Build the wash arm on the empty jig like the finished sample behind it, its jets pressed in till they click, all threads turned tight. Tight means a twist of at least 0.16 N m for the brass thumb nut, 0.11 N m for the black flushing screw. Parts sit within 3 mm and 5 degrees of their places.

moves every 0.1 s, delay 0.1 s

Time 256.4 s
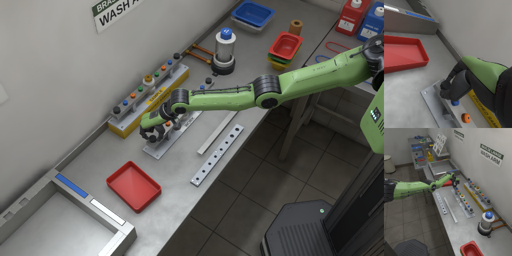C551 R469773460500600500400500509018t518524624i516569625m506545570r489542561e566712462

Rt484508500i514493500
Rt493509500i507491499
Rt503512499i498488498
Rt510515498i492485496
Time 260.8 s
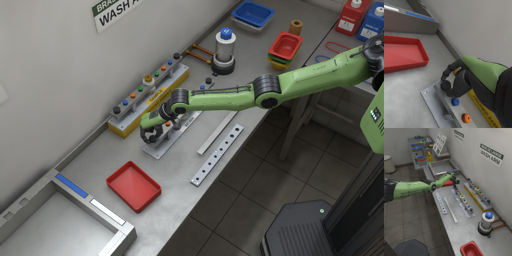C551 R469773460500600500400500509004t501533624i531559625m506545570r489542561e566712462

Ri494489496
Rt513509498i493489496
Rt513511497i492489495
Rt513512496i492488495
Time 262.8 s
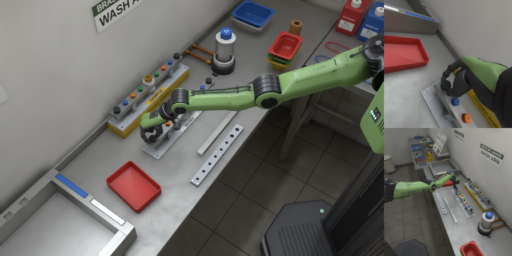C551 R469773460500600500400500509003t502534624i530559625m506545570r489542561e566712462

Rt513509499
Rt513509498i493489495
Rt514511497i493488495
Rt514512496i493488495
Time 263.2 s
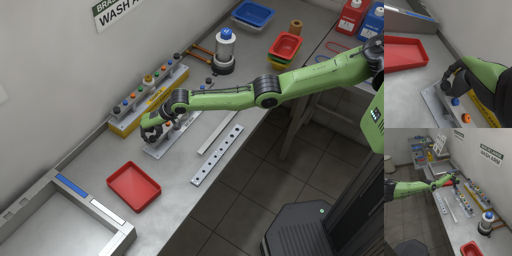C551 R469773460500600500400500509006t505532625i527561625m506545570r489542561e566712462

Rt513514495i493487495
Rt512516495i494486495
hold
Rt508518494
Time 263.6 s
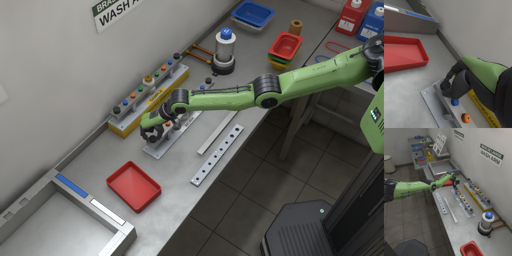C551 R469773460500600500400500509011t513528625i519564625m506545570r489542561e566712462

Rt503499499i498503500
Rt502496499i498505500
Rt500496500i499505500
Rt494498500i506503500
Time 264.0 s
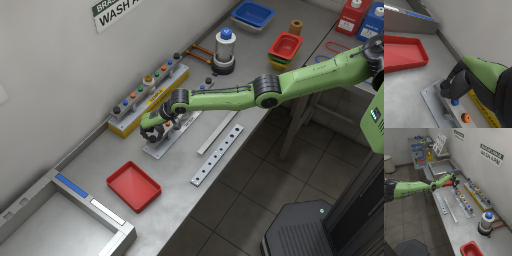C551 R469773460500600500400500509015t518526624i515566625m506545570r489542561e566712462

Rt487502500i513499500
Rt483507500i516494500
Rt487508500i511492500
Rt497510500i503491499
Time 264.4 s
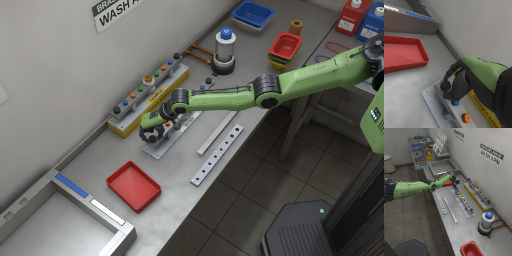C551 R469773460500600500400500509015t506526624i527567626m506545570r489542561e566712462

Rt506513499i495487497
Rt511515497i492485495
Rt513510498i493488496
hold
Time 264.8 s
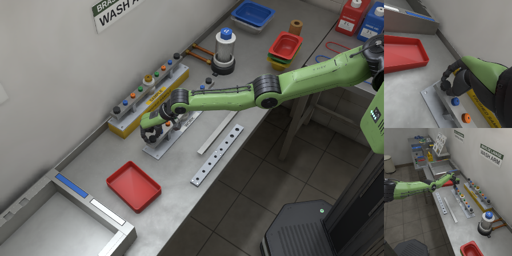C551 R469773460500600500400500509002t502534624i530559625m506545570r489542561e566712462

Rt513509498i493489496
Rt513511497i493489495
Rt513512496i492488495
Rt513514495
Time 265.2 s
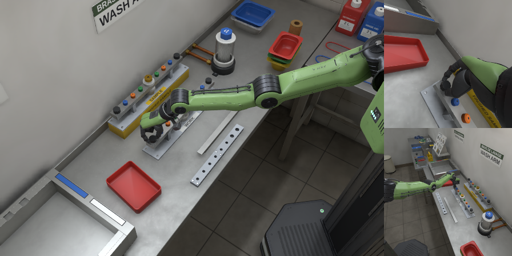C551 R469773460500600500400500509007t506531625i526561626m506545570r489542561e566712462

Rt512515495i494487495
Rt511517495i496486495
Rt509518494
Rt504501499i497502500
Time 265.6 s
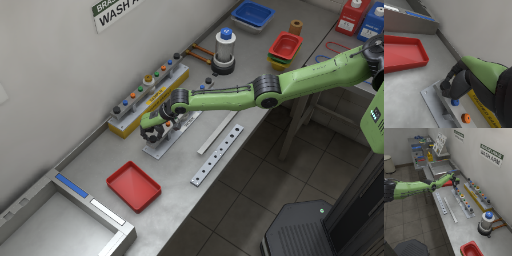C551 R469773460500600500400500509012t514527625i518563625m506545570r489542561e566712462

Rt503498499i498505500
Rt501497499i498506500
Rt497498500i503504500
R500500500t489500500i510500500
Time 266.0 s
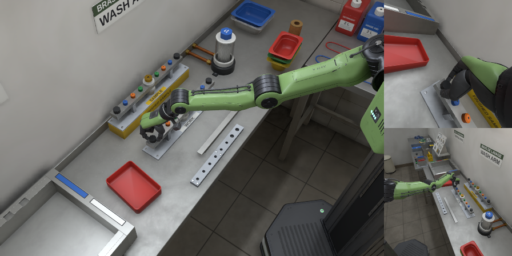C551 R469773460500600500400500509016t518525624i515568625m506545570r489542561e566712462

Rt484504500i515495500
Rt484507500i514493500
Rt493509500i507492499
Rt503512499i498489498
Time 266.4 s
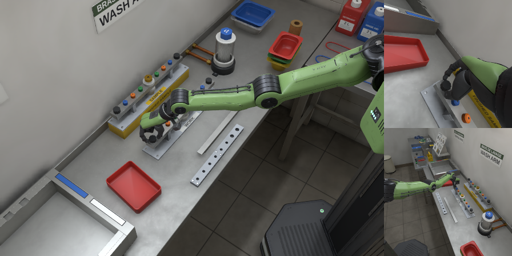C551 R469773460500600500400500509013t503527624i530565626m506545570r489542561e566712462

Rt510515498i492485496
Rt513510499
hold
Rt513509498i494489495
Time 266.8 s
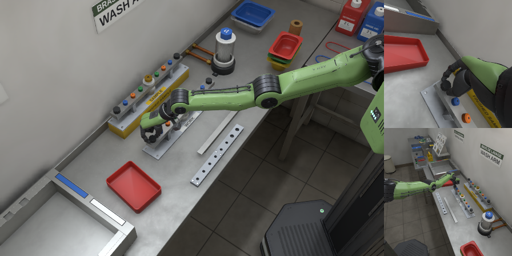C551 R469773460500600500400500509003t503534624i529559625m506545570r489542561e566712462

Rt512511497i493489495
Rt513512496i492488495
Rt513513496i493488495
Rt513514495i494487495
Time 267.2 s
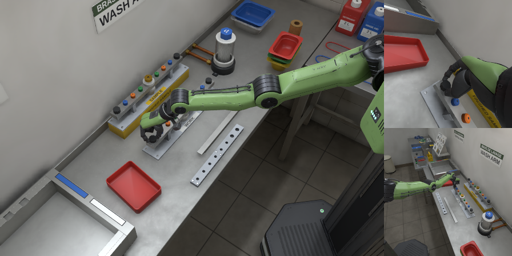C551 R469773460500600500400500509008t507530625i525562625m506545570r489542561e566712462

Rt512516495i495486495
Rt510517494
Rt505501499i496501500
Rt503499499i498504500
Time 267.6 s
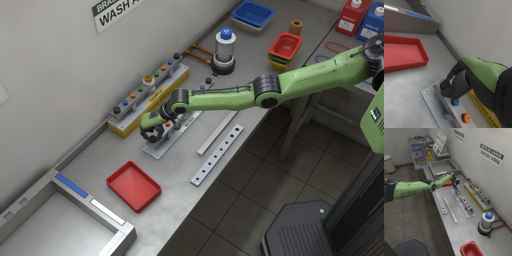C551 R469773460500600500400500509012t516527625i517564625m506545570r489542561e566712462

Rt502497500i498506500
Rt499498500i500504500
R500500500t492499500i507502500
Rt485503500i514497500
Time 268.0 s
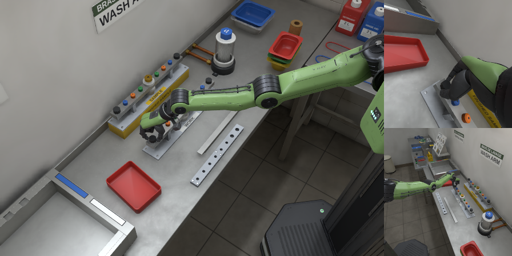C551 R469773460500600500400500509017t518524624i515569625m506545570r489542561e566712462

Rt483506500i516493500
Rt489508499i510492499
Rt499510499i501490498
Rt508514499i494487497
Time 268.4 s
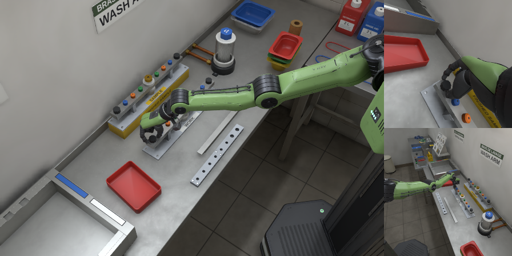C551 R469773460500600500400500509010t501529624i532563625m506545570r489542561e566712462

Rt511515498i492485496
Rt512509499i493489497
Rt513509499i493489496
Rt513509498i493489495
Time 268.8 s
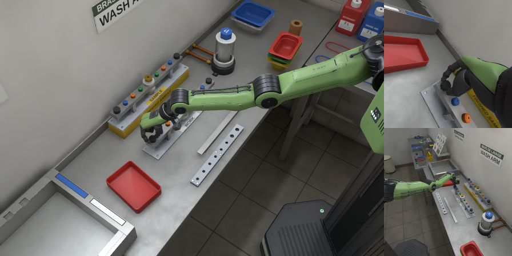C551 R469773460500600500400500509003t503534624i529559625m506545570r489542561e566712462

Rt513511496i493488494
Rt513513495i493488494
Rt513514495i493487495
Rt512515495i494486495
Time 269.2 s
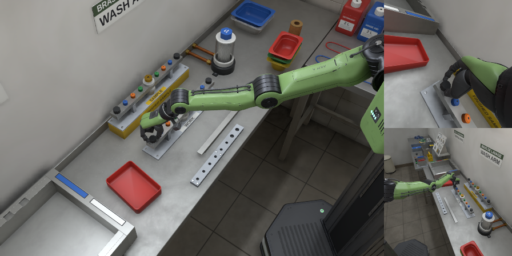C551 R469773460500600500400500509009t509529624i524562625m506545570r489542561e566712462

hold
Rt508518494
Rt503500499i498502500
Rt502497499i498505500
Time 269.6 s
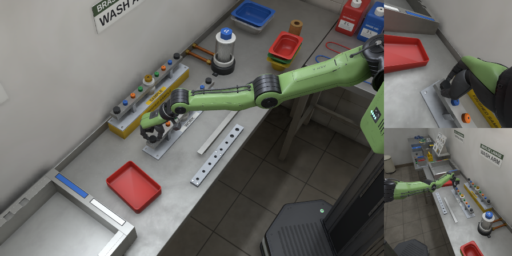C551 R469773460500600500400500509012t517527625i516564625m506545570r489542561e566712462

Rt501497500i498506500
Rt495498500i504504500
R500500500t488501500i511500500
Rt483505500i516495500
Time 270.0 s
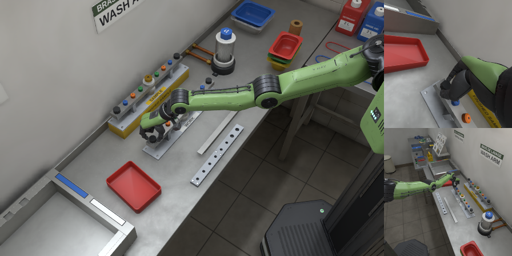C551 R469773460500600500400500509018t517524624i515569625m506545570r489542561e566712462

Rt486507500i514493500
Rt495509500i505491499
Rt505513499i496487498
Rt511516498i492484496
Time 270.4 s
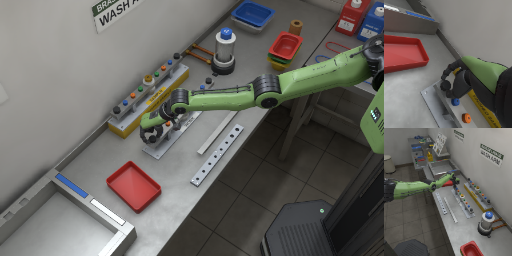C551 R469773460500600500400500509008t500530624i532563625m506545570r489542561e566712462

Rt513510499i493488497
Ri493489496
Rt513510498i493489495
Rt512511497i493488495
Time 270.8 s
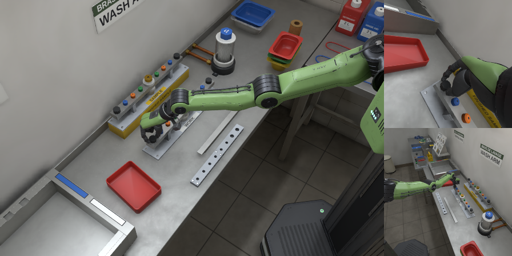C551 R469773460500600500400500509005t504532625i529560626m506545570r489542561e566712462

Rt513512495i493488494
Rt513514495i493488494
Rt512515495i493487495
Rt511516495i495486495
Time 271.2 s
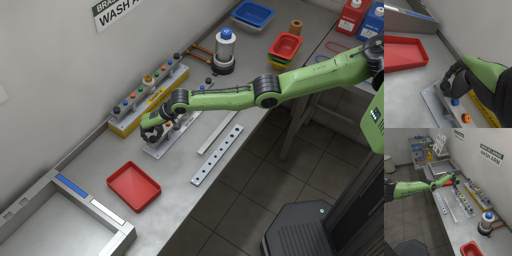C551 R469773460500600500400500509010t510529625i523563625m506545570r489542561e566712462

Rt509517494
Rt504500499i497501500
Rt503498499i498504500
Rt502497499i498506500
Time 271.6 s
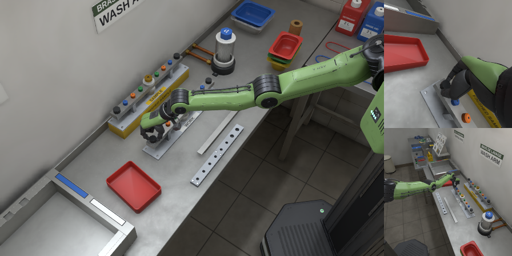C551 R469773460500600500400500509012t517527624i516564625m506545570r489542561e566712462

Rt498498500i502504500
Rt490499500i508501500
Rt484503500i514496500
Rt484507500i515493500
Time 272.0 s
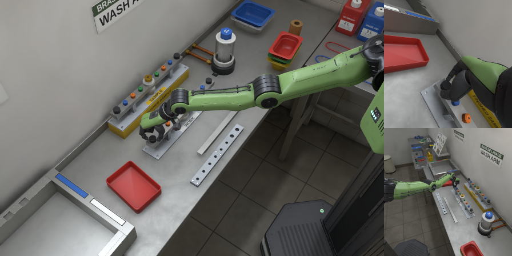C551 R469773460500600500400500509018t515524624i518569625m506545570r489542561e566712462

Rt491509500i509492500
Rt501512499i500489498
Rt509515498i493486496
Rt511514498i492485495
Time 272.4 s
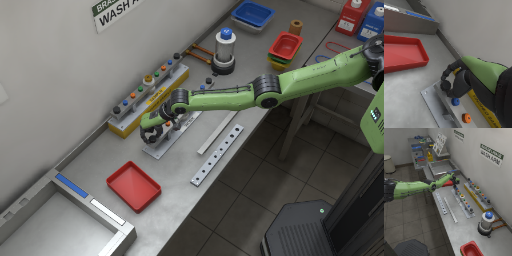C551 R469773460500600500400500509005t501533624i531560625m506545570r489542561e566712462

Rt513509499i493489496
Ri493489496
Rt513510497
Rt513511497i493488495
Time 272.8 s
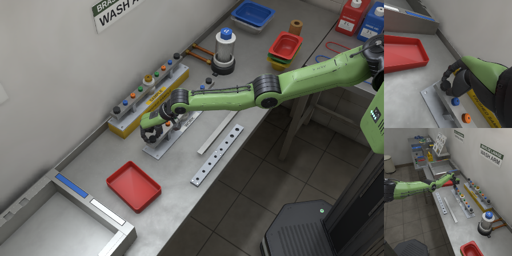C551 R469773460500600500400500509005t504533624i528560625m506545570r489542561e566712462

Rt513513496i492488495
Rt513514495
Rt512516495i494486495
hold
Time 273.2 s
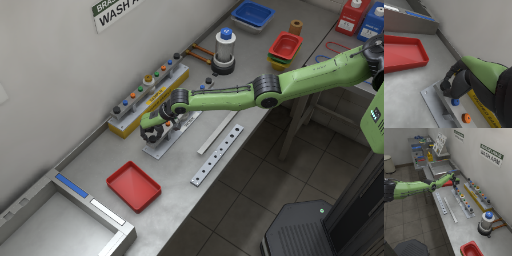C551 R469773460500600500400500509010t511529625i521564626m506545570r489542561e566712462

Rt509518494
Rt503499499i498503500
Rt502496499i498505500
R500500499t499496500i499505500
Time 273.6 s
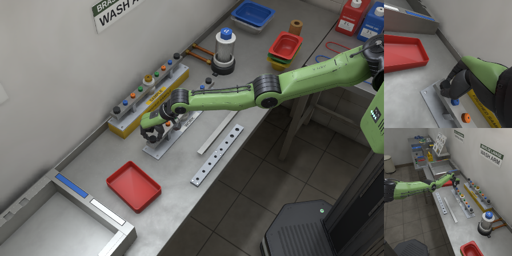C551 R469773460500600500400500509012t518527625i516564626m506545570r489542561e566712462

Rt494498500i506503500
Rt487502500i513499500
Rt484506500i516494500
Rt487508500i511492500
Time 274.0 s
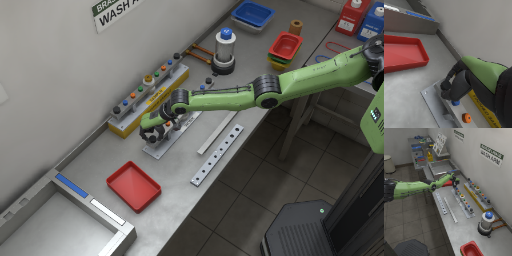C551 R469773459500600500400500509018t512524624i521569626m506545570r489542561e566712462

Rt497510500i503491499
Rt506514499i495487497
Rt511515497i492485495
Rt513510499i493488496
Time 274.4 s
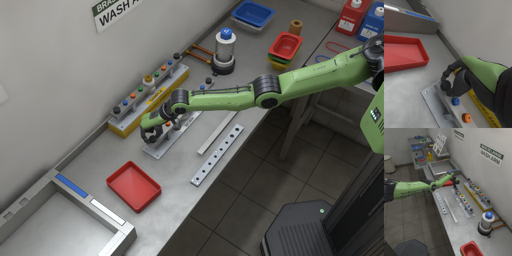C551 R469773460500600500400500509003t502534624i531559625m506545570r489542561e566712462

Rt512509498
Rt513509498i493489495
Rt513511497i493488495
Rt513512496i492488495
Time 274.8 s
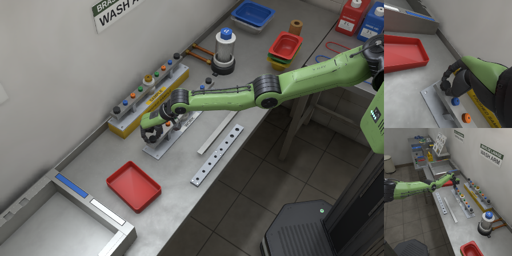C551 R469773460500600500400500509005t505532625i528560626m506545570r489542561e566712462

Rt513514495i493487495
Rt512515495i493487495
Rt511517494
Ri497485495
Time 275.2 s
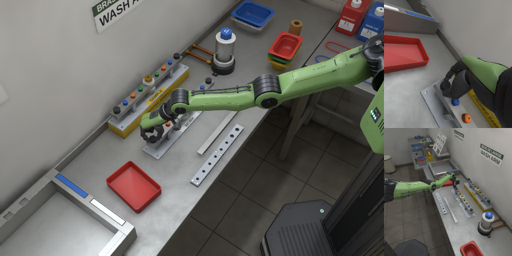C551 R469773460500600500400500509011t513528625i520563626m506545570r489542561e566712462

Rt503500499i497502500
Rt502497499i498505500
Ri499506500
Rt496498500i503504500
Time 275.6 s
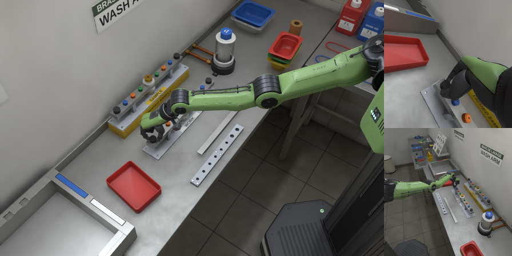C551 R469773460500600500400500509015t518526624i515566626m506545570r489542561e566712462

R500500500t489500500i510500500
Rt483504500i515495500
Rt485507500i515493500
Rt493509500i507492499
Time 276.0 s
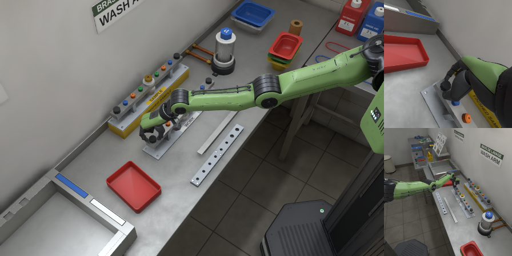C551 R469773460500600500400500509016t508525624i524568626m506545570r489542561e566712462

Rt503512500i498489498
Rt510515498i492485496
Rt513510499
hold
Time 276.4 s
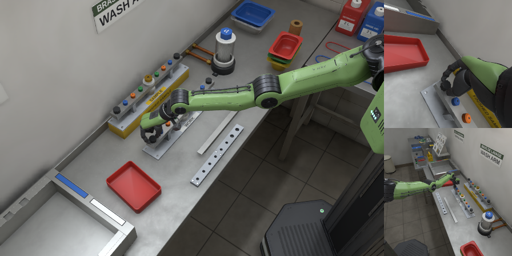C551 R469773460500600500400500509003t502534624i530559625m506545570r489542561e566712462

Rt513509498i493489495
Rt512511497
Rt513512496i492488495
Rt513513496i493488495
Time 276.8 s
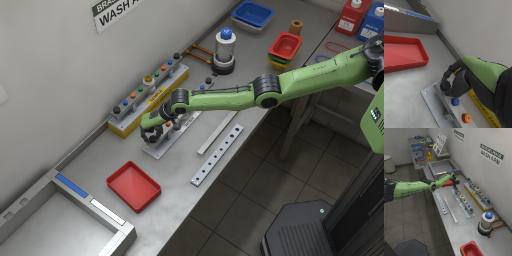C551 R469773460500600500400500509006t506531625i527561625m506545570r489542561e566712462

Rt513514495i493487495
Rt512516495i495486495
Rt510517494i496485495
Rt504501499i496501500
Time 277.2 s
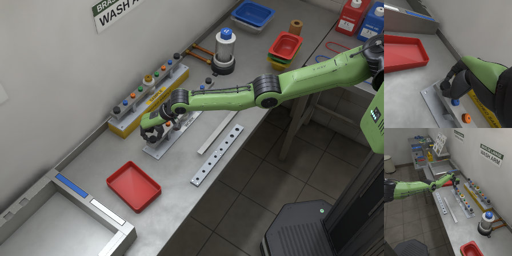C551 R469773460500600500400500509012t514527625i519563625m506545570r489542561e566712462

Rt503499499i498504500
Rt502497499i500506500
Rt499498500i501504500
Rt492499500i507502500
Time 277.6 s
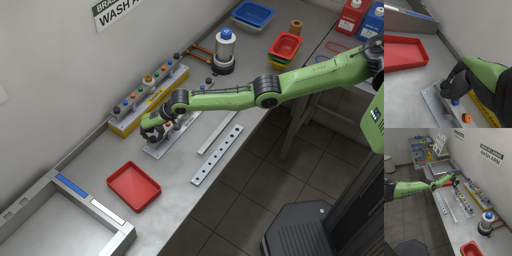C551 R469773460500600500400500509016t518525624i515567625m506545570r489542561e566712462

Rt485503500i513497500
Rt483507500i515494500
Rt489508500i510492500
Rt499511499i501490498
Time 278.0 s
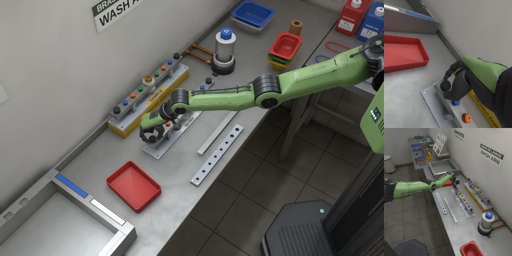C551 R469773460500600500400500509014t504526624i528566626m506545570r489542561e566712462

Rt508514498i494486496
Rt511515497i492485495
Rt513509499i494489496
Ri494489496
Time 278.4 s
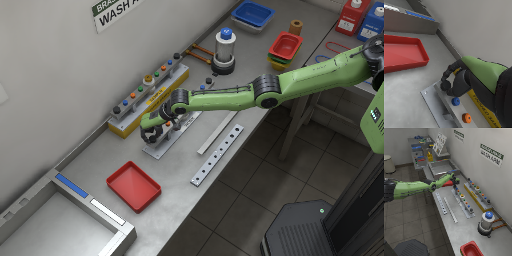C551 R469773460500600500400500509002t502535624i530559625m506545570r489542561e566712462

Rt513509498i493489496
Rt513511497i492489495
Rt513512496i492488495
Rt513514495i493487494
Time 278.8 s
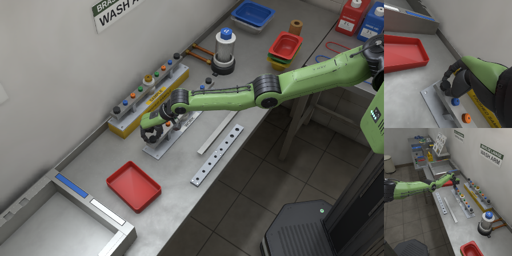C551 R469773460500600500400500509007t506531625i526561626m506545570r489542561e566712462

Rt513515495i495486495
Ri496485495
Rt509518494
Rt504500499i498502500
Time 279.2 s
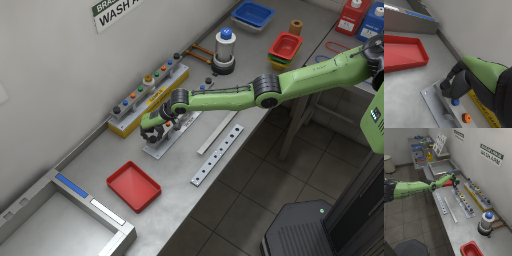C551 R469773460500600500400500509012t515527625i517564625m506545570r489542561e566712462

Rt502497499i499505500
Rt501496500
Rt495498500i504503500
R500500500t488501500i512500500
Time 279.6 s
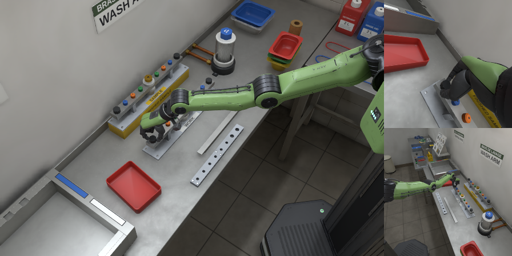C551 R469773460500600500400500509016t518525624i515568625m506545570r489542561e566712462

Rt483505500i516495500
Rt486507500i514493500
Rt495509500i505491499
Rt505513499i497488498
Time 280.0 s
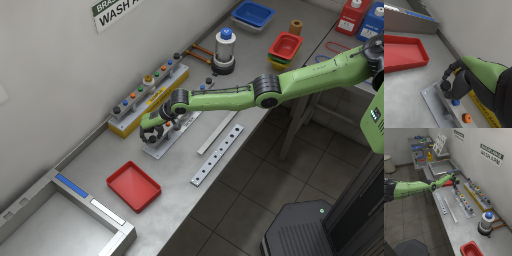C551 R469773460500600500400500509012t502528624i531565626m506545570r489542561e566712462

Rt511516498i492485496
Rt513510498i493488496
Ri493489496
Rt512509498i492489495
